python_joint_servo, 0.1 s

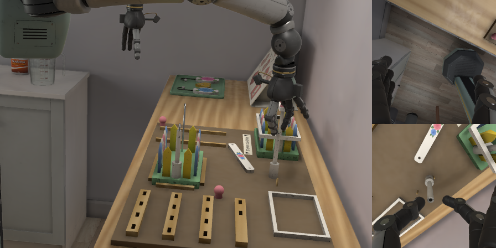R joints 101 25 -121 62 -66 20 97, 683 -254 161, 7 4 -100, 84 54 8, 28, tips 0 -24 145, 23 97 134, 0 22 146, -23 102 129. L joints 144 74 -145 120 -82 9 -139, 407 426 228, 0 0 -100, 0 -100 0, 126, tips 0 76 145, 23 -74 147, 0 -74 147, -23 -74 147. Torso joints 803. Base. Camera 21 -1534 631, 28 91 -32, 96 -27 7
right.servo_j([1.759, 0.436, -2.117, 1.076, -1.147, 0.358, 1.691])
right.gripper.move(0.028)
right.move_thumb(0.000, -0.024, 0.145)
right.move_index(0.023, 0.097, 0.134)
right.move_middle(0.000, 0.022, 0.146)
right.move_ring(-0.023, 0.102, 0.129)
left.servo_j([2.511, 1.295, -2.526, 2.103, -1.425, 0.165, -2.435])
left.gripper.move(0.126)
left.move_thumb(0.000, 0.076, 0.145)
left.move_index(0.023, -0.074, 0.147)
left.move_middle(0.000, -0.074, 0.147)
left.move_ring(-0.023, -0.074, 0.147)
torso.move(0.803)
base.move(0.000, 0.000, 0.000)

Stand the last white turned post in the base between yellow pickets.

right.servo_j([1.732, 0.444, -2.115, 1.078, -1.127, 0.337, 1.691])
right.gripper.move(0.020)
right.move_thumb(0.000, -0.020, 0.145)
right.move_index(0.023, 0.102, 0.129)
right.move_middle(0.000, 0.018, 0.146)
right.move_ring(-0.023, 0.103, 0.129)
left.servo_j([2.511, 1.295, -2.526, 2.103, -1.426, 0.165, -2.435])
